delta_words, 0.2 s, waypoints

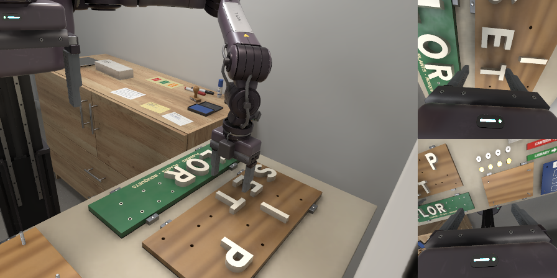R -221 157 359, 0 100 0, -76 0 -65, 110. L 89 423 612, 0 100 0, 77 0 -64, 84. Base. Camera 479, 4 46 89, 100 -9 0

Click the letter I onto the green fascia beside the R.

R left 1 away 1 tipaway 0 L right 77 down 1 near 42 tipaway 0 B501500500
